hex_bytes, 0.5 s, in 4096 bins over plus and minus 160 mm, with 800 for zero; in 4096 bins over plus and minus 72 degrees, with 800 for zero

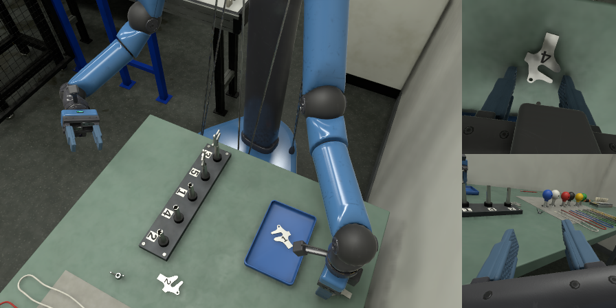R -390 792 590, 42 -6 -91, -85 -37 -37, 57. L 228 857 246, 0 100 0, -49 0 -87, 57. Base. Camera 869, 0 82 58, 100 0 0

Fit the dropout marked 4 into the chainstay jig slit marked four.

800800800800800800646801806807800800800D1E800800800
